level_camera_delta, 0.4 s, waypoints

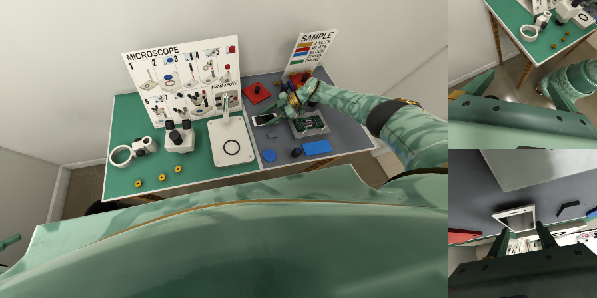R 194 595 418, -71 70 -13, 19 0 -98, 54. L -609 471 -23, 41 67 62, 83 1 -56, 110. Base. Camera 619, 0 92 40, 100 0 0

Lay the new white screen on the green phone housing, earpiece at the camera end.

R507468500500516503495 L500500500 B500500500
